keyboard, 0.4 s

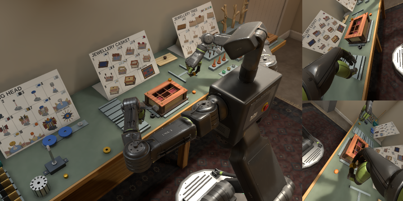R 240 987 1326, 0 100 0, -76 0 -65, 8, tips 18 30 107, 18 61 109, 7 45 63, -10 43 56, -22 42 51. L -62 1000 973, 1 100 0, -13 0 -99, 13, tips 15 -33 124, 23 -61 125, 6 -61 126, -9 -40 66, -21 -39 59. Base. Camera 1125, -1 67 75, 100 1 0

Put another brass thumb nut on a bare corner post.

R> a45 s53 q16 x8
